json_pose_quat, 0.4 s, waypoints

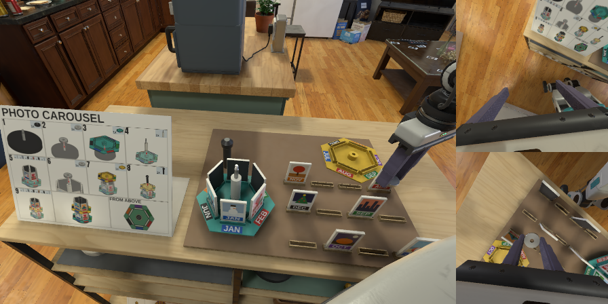R 283 -537 934, 0 0 -100, 5 100 0, 41. L 403 362 1176, 0 0 -100, 0 -100 0, 128. Base. Head -26 44. Camera 144 -36 1350, 65 -32 -69, -44 -90 0
{"right": {"position": [0.283, -0.537, 0.934], "rotation": [0.002, 0.024, 1.000, -0.002], "gripper": 0.041}, "left": {"position": [0.403, 0.362, 1.176], "rotation": [0.000, -1.000, 0.000, 0.000], "gripper": 0.128}, "base": [0.000, 0.000, 0.000], "head": [-0.454, 0.767]}

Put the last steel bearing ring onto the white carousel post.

{"right": {"position": [0.342, -0.414, 0.991], "rotation": [0.000, 0.024, 1.000, 0.000], "gripper": 0.033}, "left": {"position": [0.403, 0.362, 1.175]}}
